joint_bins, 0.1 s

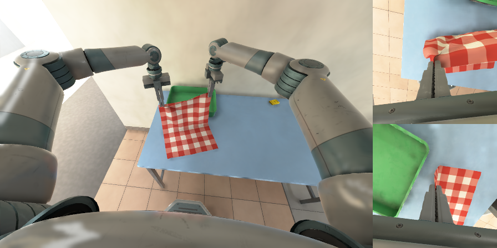R joints 88 13 -92 60 90 -87 118, 753 -81 285, -1 1 -100, -95 -33 1, 2. L joints 91 34 -97 87 99 -86 71, 644 195 284, -14 -5 -99, 33 -94 0, 2. Torso joints 862. Base. Head 5 52. Camera 133 8 779, 61 5 -79, 9 -100 0

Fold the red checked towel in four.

127 124 128 120 127 129 123 7 126 127 128 123 127 129 125 0 128 128 128 128 128 128
